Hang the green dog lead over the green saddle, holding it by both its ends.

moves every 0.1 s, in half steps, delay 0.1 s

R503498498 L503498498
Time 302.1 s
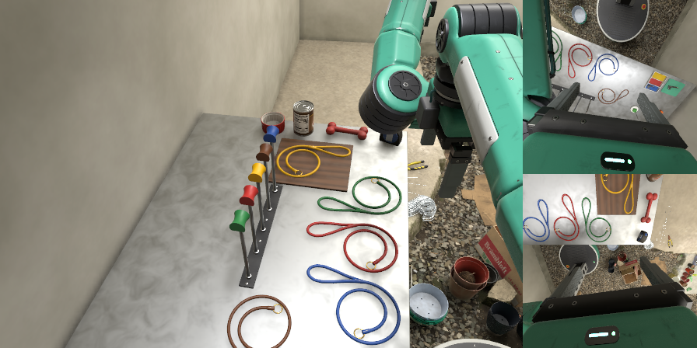C543 R580627479500600501507499600110e552607398 L561617363501600500493500400110e556573271

R502502499500498500500 L503502498503496501500
R499506498500494500500e502492487 L506506499506490503500
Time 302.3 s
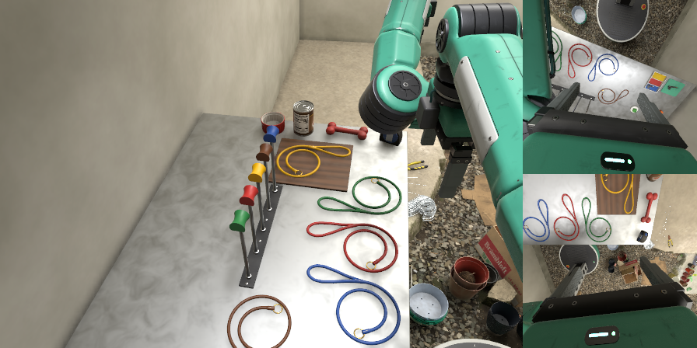C543 R580627479500600500506500600110e552607398 L562617364501600501494501400110e556573270

R499506498500494500500e502488487 L506508499506490503500e510488485
L505502497e526460489
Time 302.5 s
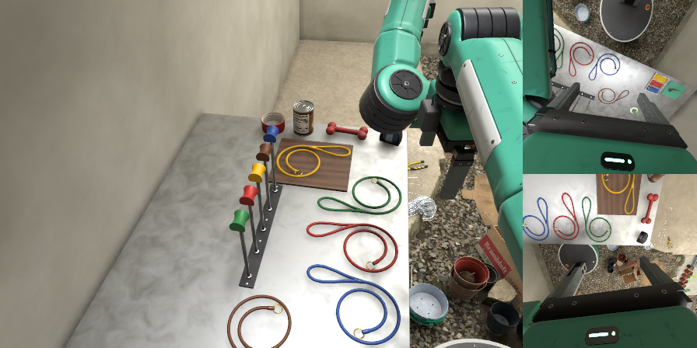C543 R580628479500600500504500600110e552605396 L562618364500600503498503400110e557572269

L505498497502500499500e540442493
R503498498 Le546436496
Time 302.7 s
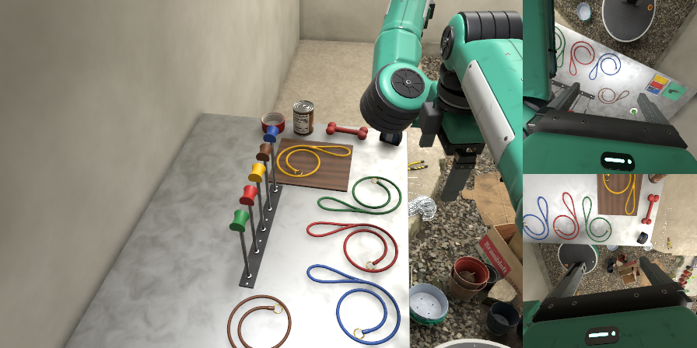C543 R580628479500600500503500600110e552605396 L562618363500600504498504400110e561566268

Le548438502
Le550442506
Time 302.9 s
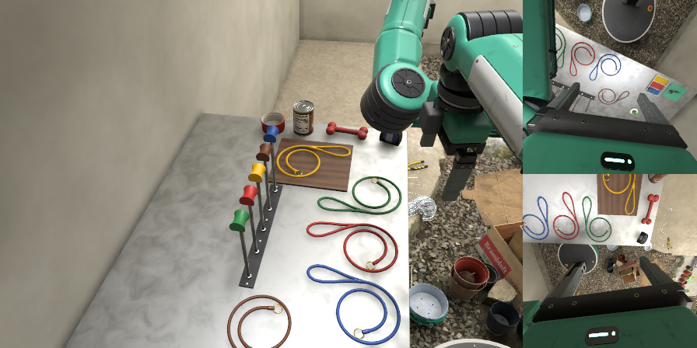C543 R580628479500600500503500600110e552605396 L562618364500600504498504400110e567559268

Le550446510
R501498497500498500496 L503498498500500500496e551448512
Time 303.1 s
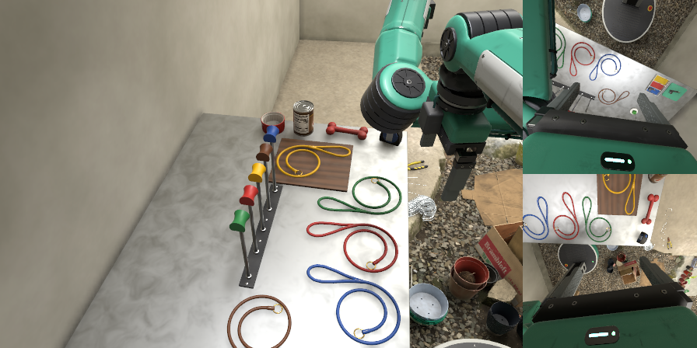C543 R580628479500600500503500600110e552605396 L562618364500600504498504400110e572553269

R499506498498494501500e502490492 L506504499507490500500e538464501
R497520499497486499496e505478485 L510516501515478503500e531474486
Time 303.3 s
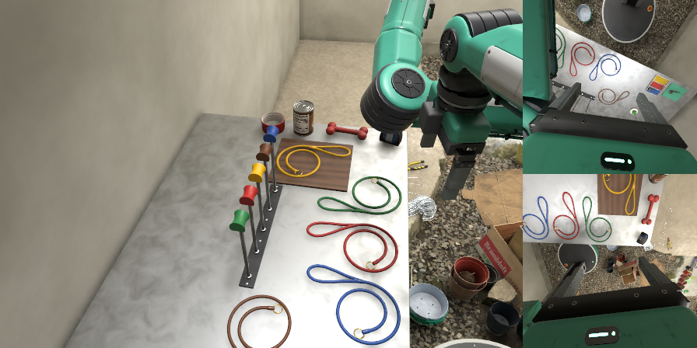C543 R580629479500600500502500600106e553604396 L562619364500600506501506400106e577548269

R495526499497482499500e509470481 L512524500521472504500e525484479
R493526500497480499497e509468481 L512526500521470504495e517490478
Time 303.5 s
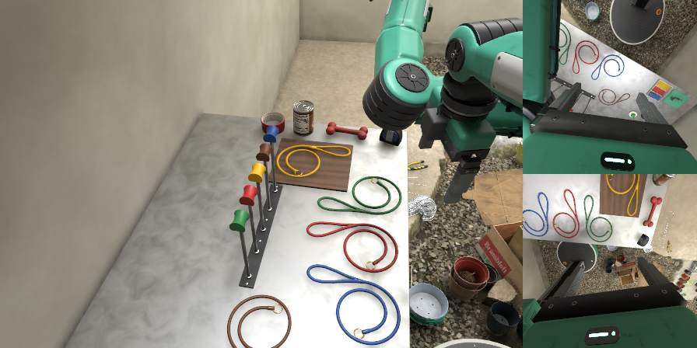C543 R579632479500600498495502600102e554601394 L563621364498599513511513401106e580546267

R493526500498480501500e505482488 L512528500522468501500e511494480
R493528500498480501497e500500493 L511528503522468499497e511494480
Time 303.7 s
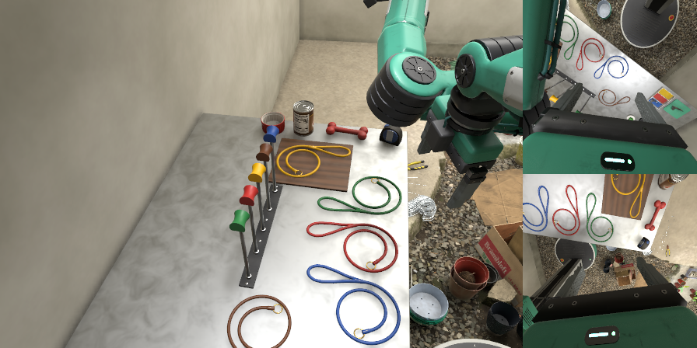C543 R578635479500600498487502599099e554598393 L564625364495598520523520405101e582545265

R494532501497478499500 L512528505524468498500
R492530502497478499496 L512528505524468498500
